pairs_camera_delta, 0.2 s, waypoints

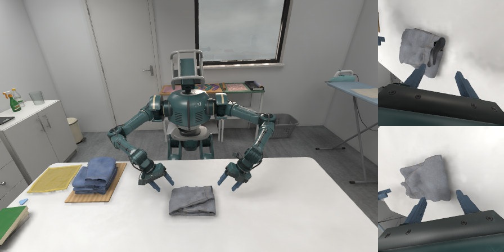R -119 298 935, 52 76 40, -86 46 25, 73. L 186 293 924, -48 77 42, 88 42 22, 73. Base. Camera 803, -4 -89 -46

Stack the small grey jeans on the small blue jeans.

R: position x=+8 y=+12 z=+5 rotation rx=-0.2 ry=+1.5 rz=-2.8 | L: position x=-25 y=+12 z=+7 rotation rx=-0.3 ry=-0.9 rz=+1.9 grip=+1 | base forward=+0 left=+0 turn_left=+0.0
